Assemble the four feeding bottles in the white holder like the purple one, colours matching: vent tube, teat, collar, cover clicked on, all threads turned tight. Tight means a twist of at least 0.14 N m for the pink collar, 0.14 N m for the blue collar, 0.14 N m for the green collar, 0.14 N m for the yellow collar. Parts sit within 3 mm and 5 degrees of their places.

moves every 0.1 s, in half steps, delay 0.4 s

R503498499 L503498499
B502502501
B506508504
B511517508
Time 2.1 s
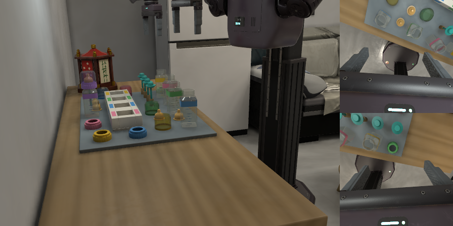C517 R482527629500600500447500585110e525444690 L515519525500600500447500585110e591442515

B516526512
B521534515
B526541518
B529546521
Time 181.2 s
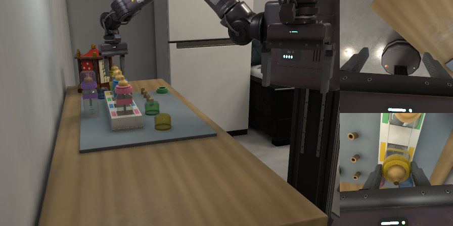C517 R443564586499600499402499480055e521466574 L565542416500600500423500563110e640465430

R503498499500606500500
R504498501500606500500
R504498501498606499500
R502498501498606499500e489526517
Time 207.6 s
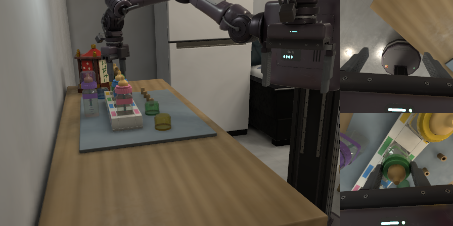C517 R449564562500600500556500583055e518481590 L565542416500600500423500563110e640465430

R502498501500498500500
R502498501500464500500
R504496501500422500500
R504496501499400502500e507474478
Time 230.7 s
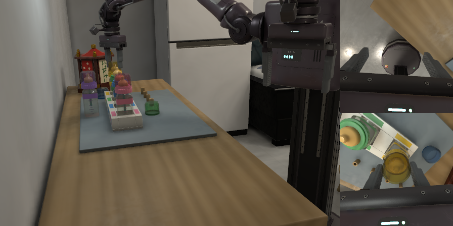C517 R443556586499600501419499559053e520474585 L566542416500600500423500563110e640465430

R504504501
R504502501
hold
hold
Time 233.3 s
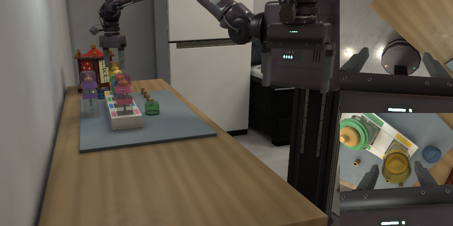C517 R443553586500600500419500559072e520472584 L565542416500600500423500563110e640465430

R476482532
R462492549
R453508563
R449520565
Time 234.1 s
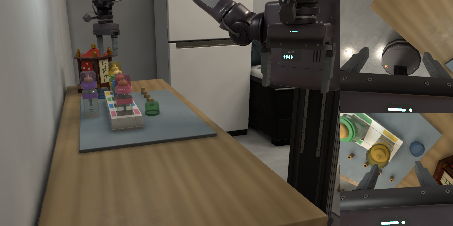C517 R431546600501600500419500559072e509480572 L565542416500600500423500563110e640465430

R491580513
R498578503
R503568499
R506556499
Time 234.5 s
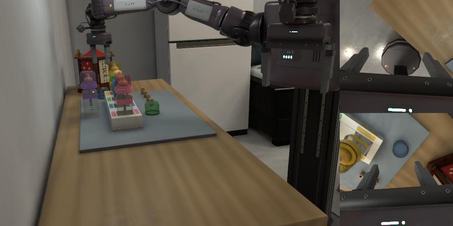C517 R423561610501600500419501559072e502497575 L565542416500600500423500563110e640465430

R504532498
hold
R506498499
hold
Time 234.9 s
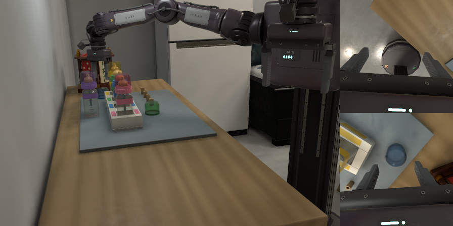C517 R422577611500600500419500559072e501503577 L565542416500600500423500563110e640465430

R504498501
R504510501
R504524498
R504534498
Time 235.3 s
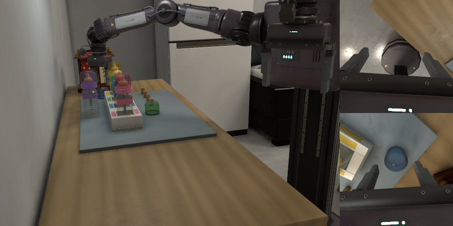C517 R422578611500600500419500559072e501503578 L565542416500600500423500563110e640465430

R506538499
R506532499
R506522499
R504510501
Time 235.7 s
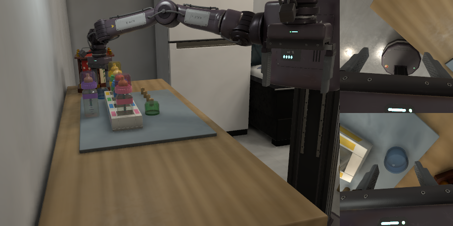C517 R422583611500600500419500559072e501505578 L565542416500600500423500563110e640465430

hold
hold
hold
hold
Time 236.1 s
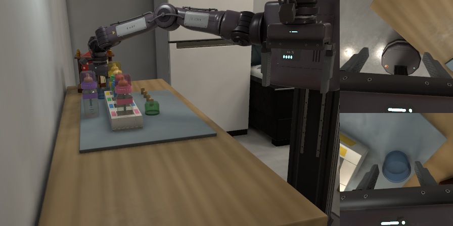C517 R422589611500600500419500559072e501507579 L565542416500600500423500563110e640465430

R504496498
R504494498
R506494499
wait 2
R506498499500500500477
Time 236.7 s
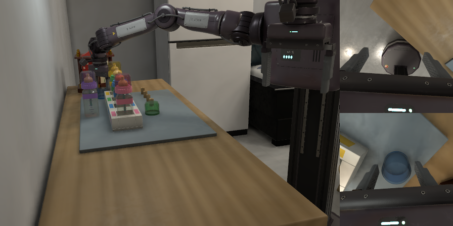C517 R422589610500600500419500559072e501507579 L565542416500600500423500563110e640465430

hold
hold
hold
hold
R506496499500500500492
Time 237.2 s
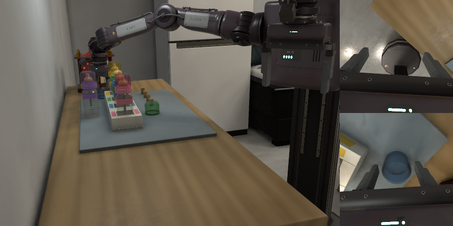C517 R422589610500600500419500559063e501507579 L565542416500600500423500563110e640465430

hold
hold
R504496501
R504482501
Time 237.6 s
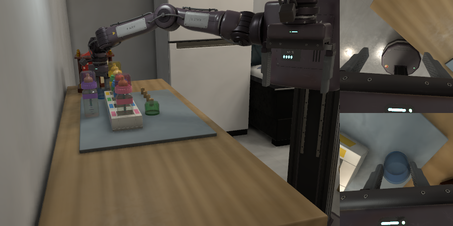C517 R422589610500600500419500559052e501507579 L565542416500600500423500563110e640465430

R504464501502500501506
R506444499
R506432499
R506422499
R506416499
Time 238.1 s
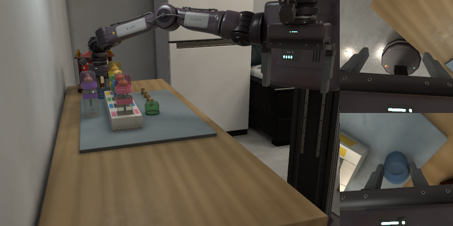C517 R422587610500600500419500559051e501505578 L565542416500600500423500563110e640465430

R506412499
R506412499
R509414489
R516418477
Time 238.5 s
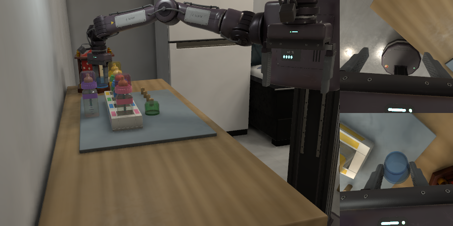C517 R422572610499600500419499559051e502499576 L565542416500600500423500563110e640465430

R523426455
R533438433
R542452420
R546466413
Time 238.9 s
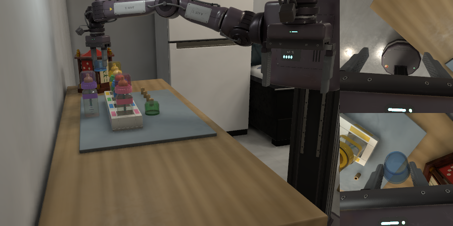C517 R423551608499600500419499559051e503492573 L565542416500600500423500563110e640465430

R545480412
R543492411
R544500409
R544502409498500499500
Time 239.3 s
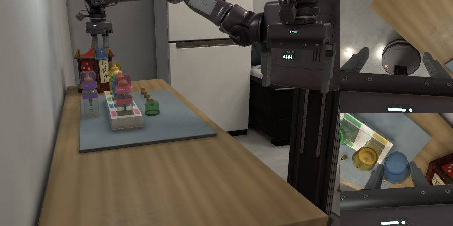C517 R431540591499600501419499559051e511476568 L565542416500600500423500563110e640465430

R544504409
R543504411
R543506411
R543508411
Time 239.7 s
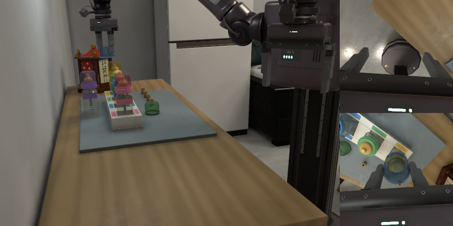C517 R440540571500600501419499559051e519468572 L565542416500600500423500563110e640465430

R541508417
R540508423
R530508441
R520506463
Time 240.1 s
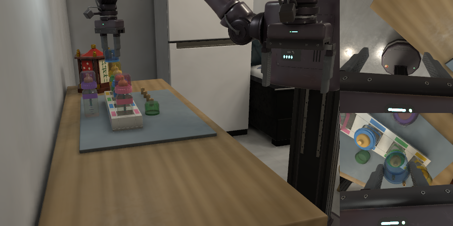C517 R448541554500600501419499559051e522466575 L565542416500600500423500563110e640465430

R511502483
R506498494
hold
hold
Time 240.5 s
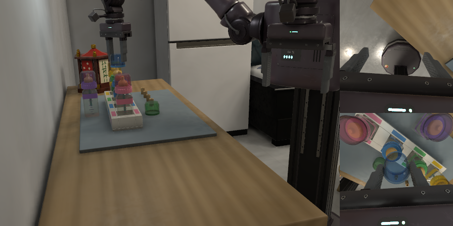C517 R455543539500600501419499559051e522466575 L565542416500600500423500563110e640465430

hold
hold
R502500501
R501500503
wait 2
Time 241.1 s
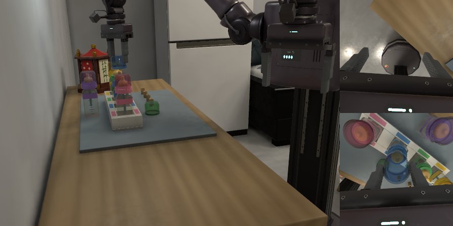C517 R455543537500600500419500559051e522466575 L565542416500600500423500563110e640465430

hold
R504522501500500500490
R504544501
R502548501
R502536501
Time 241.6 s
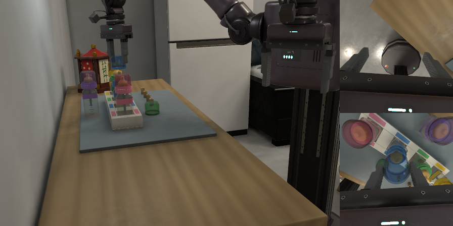C517 R455544538500600500419500559051e522466575 L565542416500600500423500563110e640465430

R504524501
R504514501
R503512499
R503516502
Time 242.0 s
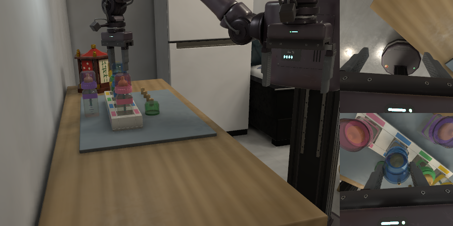C517 R455552538500600500419500559052e519471578 L565542416500600500423500563110e640465430

R503524502
R503530502
hold
R503520502
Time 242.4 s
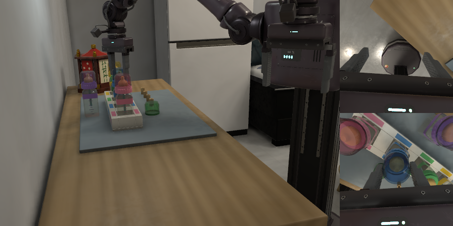C517 R455555538499600500419499559053e518472579 L565542416500600500423500563110e640465430

R503510502
R503498502
hold
R506496502
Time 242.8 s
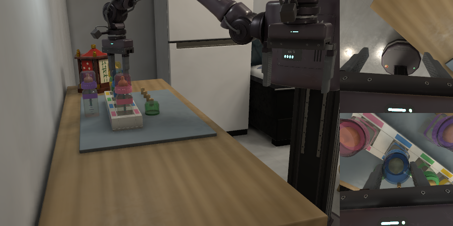C517 R455556538499600500419499559054e518472579 L565542416500600500423500563110e640465430

hold
hold
hold
hold
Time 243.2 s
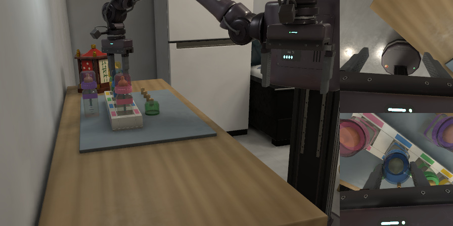C517 R455556538500600500419500559054e518472579 L565542416500600500423500563110e640465430

R504496501501500498518
hold
hold
R503498502500500500500
hold
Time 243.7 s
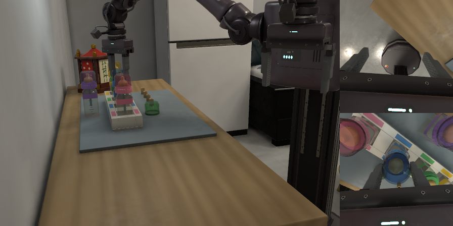C517 R455556538500600500419500559054e518472579 L565542416500600500423500563110e640465430

hold
R503490499
R503474499e506484484
R503460499
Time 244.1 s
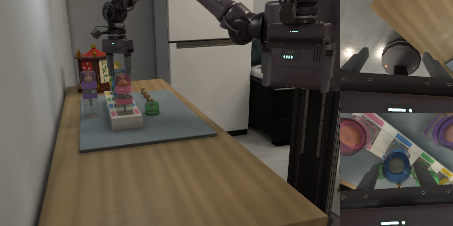C517 R455556538500600500419500559072e518472579 L565542416500600500423500563110e640465430

R504454501
R508458503
R512466503
R526478505500502500500
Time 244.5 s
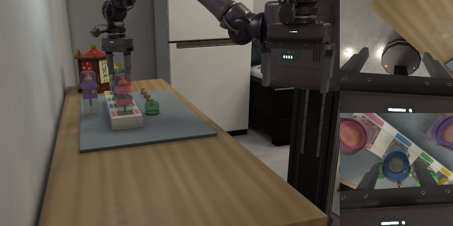C517 R455551538500600500419500559072e520469577 L565542416500600500423500563110e640465430

R539490510e522494522
R552502513500502500500e530490527
R558514515500504500500e530496534
R560532514
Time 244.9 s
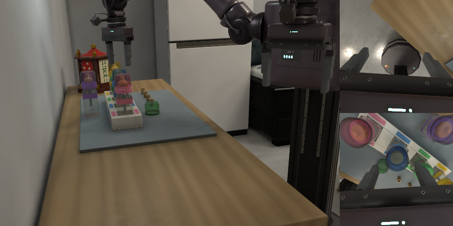C517 R458544538500600500419500559072e523466578 L565542416500600500423500563110e640465430

R559552516500504500500
R555566515
R553576514501502498500
R545580508
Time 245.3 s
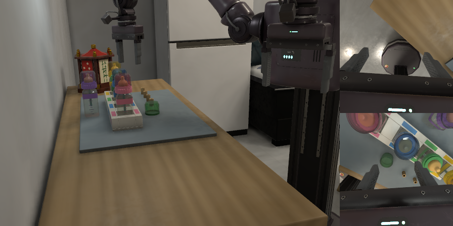C517 R469548541500600500421500561072e530466587 L565542416500600500423500563110e640465430

R532578507500502500500
R519570503e483524508
R509558501
R503540502
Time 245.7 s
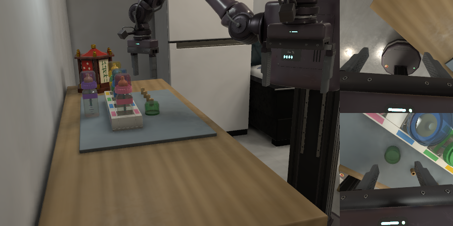C517 R479562544500600501422500562072e530474597 L565542416500600500423500563110e640465430

R502516501
hold
hold
hold
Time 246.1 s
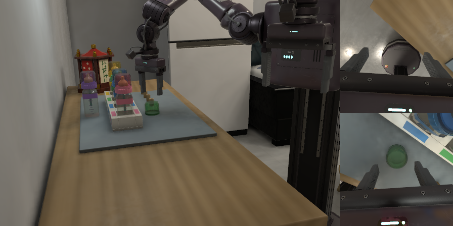C517 R482577545500600500422500563072e526479598 L565542416500600500423500563110e640465430

R502514501
R503530502
R503540502
R503540499
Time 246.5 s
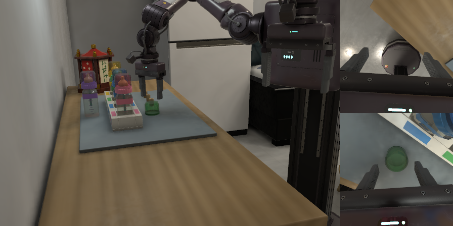C517 R482578545500600500422500563072e526479598 L565542416500600500423500563110e640465430

R503530499
R503520502
hold
hold
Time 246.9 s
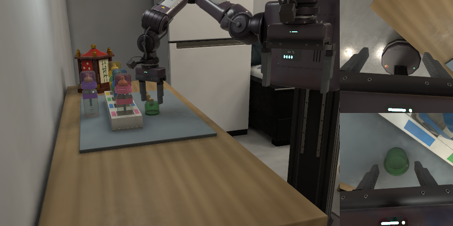C517 R482586545500600500422500563072e523483598 L565542416500600500423500563110e640465430

hold
hold
R502498501500500500477
hold
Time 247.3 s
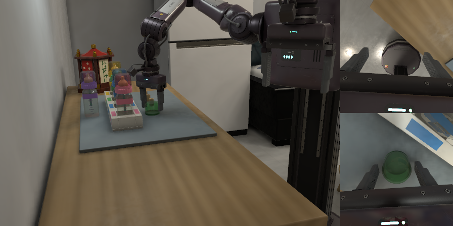C517 R482589545500600500422500563072e522484598 L565542416500600500423500563110e640465430

R503498499
hold
hold
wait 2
R502498501499500502493
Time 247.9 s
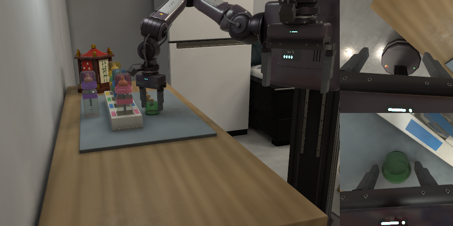C517 R482589545500600500422500563063e522484598 L565542416500600500423500563110e640465430

hold
R502498501500500500500
R502496501
R503478499500500500506
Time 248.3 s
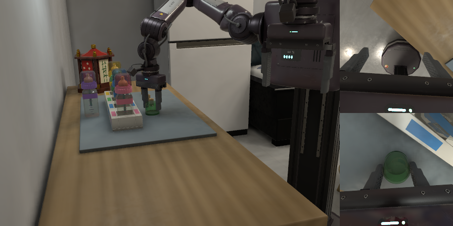C517 R482589545500600500422500563052e522484598 L565542416500600500423500563110e640465430

R503456499
R504436501
R502422504
R494414506e528464495
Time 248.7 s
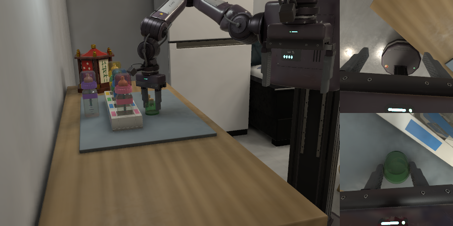C517 R482586545500600500422500563051e523483598 L565542416500600500423500563110e640465430

R483410511e525462488
R465410520e519464482
R449414529e511466473
R441420535e501466462
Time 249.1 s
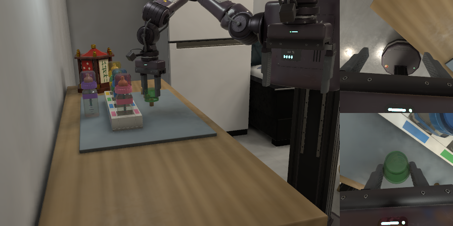C517 R481569546500600500422500563051e529477598 L565542416500600500423500563110e640465430

R434430538e493468457
R432446536e483476453
R434462538
R437478537
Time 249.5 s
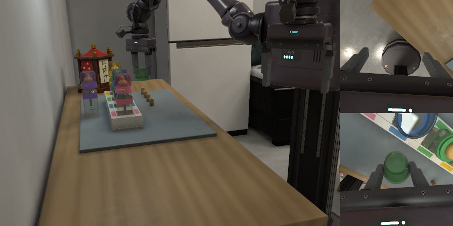C517 R471552551500600500422500563051e533469593 L565542416500600500423500563110e640465430

R444488533
R460496524
R477500516
R493500507
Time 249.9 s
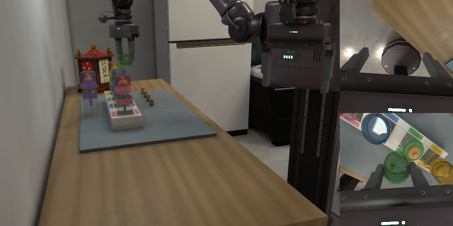C517 R456544559501600500422501563051e528465583 L565542416500600500423500563110e640465430

hold
hold
R503498499
R503500499500500500490
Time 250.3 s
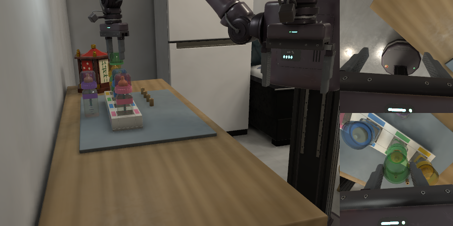C517 R449544563500600500422500563051e524466579 L565542416500600500423500563110e640465430

R503508499
R503518499
R503530499
R503538499
R504536501499500502500
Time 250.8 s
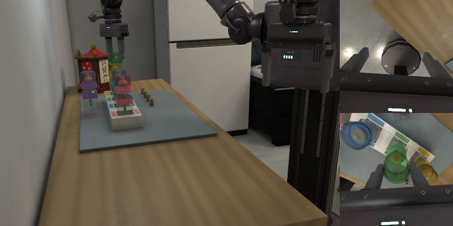C517 R449544562500600500422500563051e524466580 L565542416500600500423500563110e640465430

R503528502
R503518502
R503512499
R503512499
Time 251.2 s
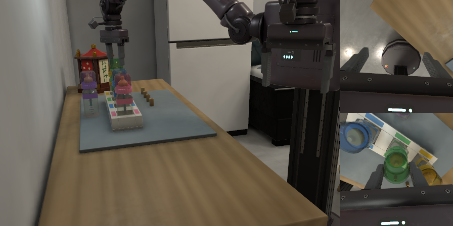C517 R449552562500600500422500563051e522470583 L565542416500600500423500563110e640465430

R503516499
R503520499
R502526501
R502526501
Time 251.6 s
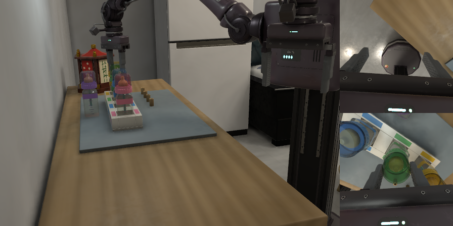C517 R449556562500600500422500563053e522472584 L565542416500600500423500563110e640465430

R503524502
R503512502
R503502502
R504500501
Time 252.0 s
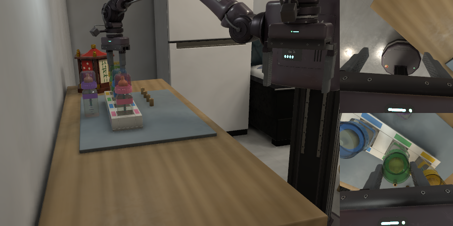C517 R449556562499600500422499563054e521472585 L566542416500600500423500563110e640465430

R504500501
hold
hold
R504500501501500498526
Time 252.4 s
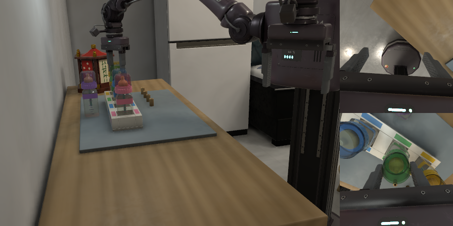C517 R449556562500600500422500563054e522472585 L565542416500600500423500563110e640465430

hold
hold
hold
hold
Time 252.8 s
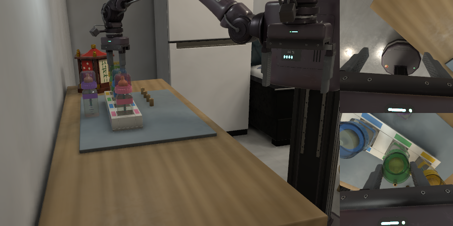C517 R449556562499600500422500563054e522472584 L565542416500600500423500563110e640465430

hold
R503494499
R502482501
R502468501
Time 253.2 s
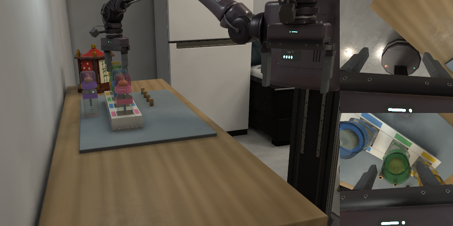C517 R449556562500600500422500563080e521472584 L565542416500600500423500563110e640465430

R504456501
R507452500
R517454504e518476488
R533460505e528478502
